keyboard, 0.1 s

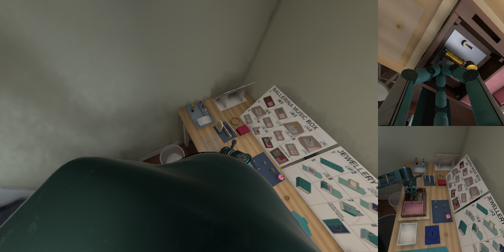R 206 772 180, 1 100 1, 51 0 -86, 4, tips 0 -10 152, 9 5 152, -9 5 153. Base. Camera 1607, 0 88 48, 100 0 0

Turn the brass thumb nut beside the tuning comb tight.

> f3 e1
